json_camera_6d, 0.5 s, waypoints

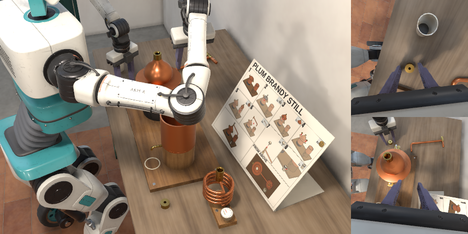R 39 -182 1346, -9 47 88, 96 -19 20, 52. L -211 -147 1700, 1 74 67, 70 -49 53, 54. Base. Camera 1053, -1 -74 -67
{"right": {"position": [0.039, -0.182, 1.346], "rotation": [-0.259, -0.862, 0.436, 0.962, -0.190, 0.196], "gripper": 0.052}, "left": {"position": [-0.211, -0.147, 1.700], "rotation": [-0.718, -0.466, 0.518, 0.696, -0.488, 0.527], "gripper": 0.054}, "base": [0.000, 0.000, 0.000]}

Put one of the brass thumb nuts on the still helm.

{"right": {"position": [0.040, -0.182, 1.346], "rotation": [-0.259, -0.861, 0.437, 0.962, -0.190, 0.196], "gripper": 0.052}, "left": {"position": [-0.211, -0.147, 1.701], "rotation": [-0.718, -0.465, 0.518, 0.696, -0.488, 0.526], "gripper": 0.000}, "base": [0.000, 0.000, 0.000]}
